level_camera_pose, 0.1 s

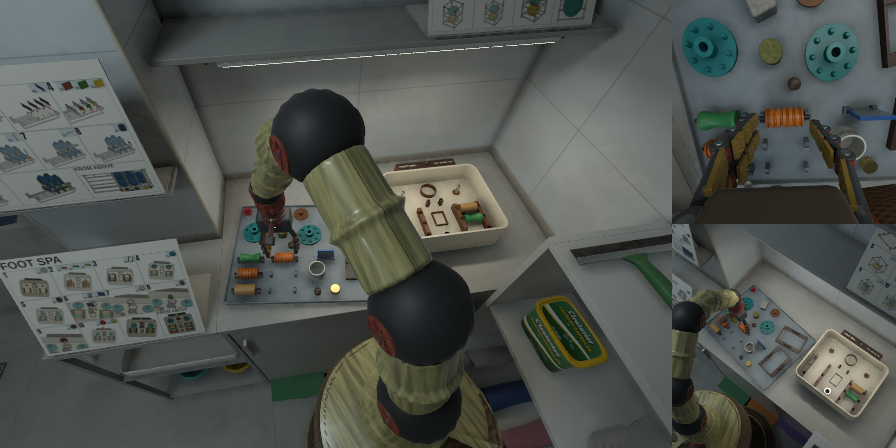R -166 839 521, 0 100 0, 100 0 3, 72. Base. Camera 1738, 0 81 59, 100 0 0
R458710380500600500600500503072 B500500500

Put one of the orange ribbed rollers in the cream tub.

hold
